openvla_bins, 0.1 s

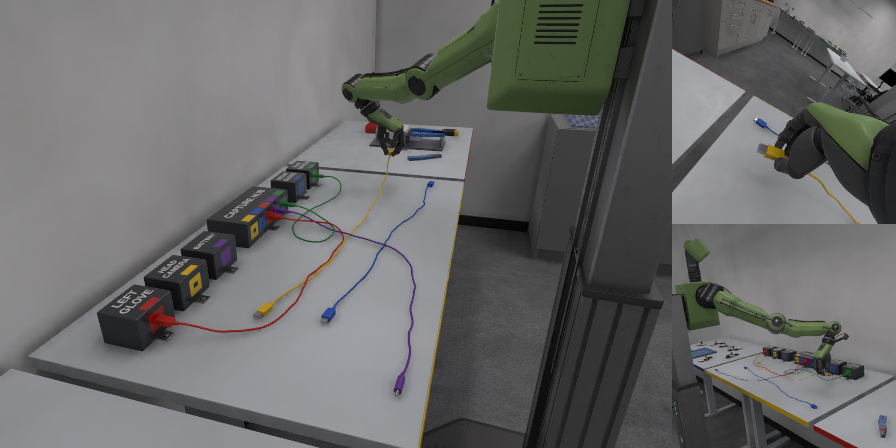R 173 -229 1470, 5 89 46, 94 12 -33, 9, tips 14 33 124, 24 59 125, 6 57 124, -10 42 56. Base. Camera 517, -1 -91 -41

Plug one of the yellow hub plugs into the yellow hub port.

128 123 125 128 128 128 0 128 128 128 128 128 128 128 128 128 128 128 128 128 128 128
